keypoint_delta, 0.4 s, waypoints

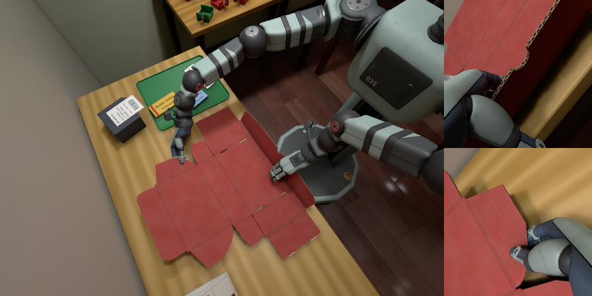R -146 708 254, 36 18 -92, -64 77 -10, 0, tips 15 53 99, 16 62 105, 4 57 105, -11 54 101. L 195 743 237, 1 100 0, 92 -1 39, 81, tips 12 11 103, 18 -89 104, 3 -86 105, -11 -90 102. Base. Camera 759, -2 92 39, 100 3 0

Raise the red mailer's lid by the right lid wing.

R508474507515503508513501504t500518487i500479493m500487495r500498500 L499514498506497504506503504t500499500i500500500m501489501r500500500 B500499500
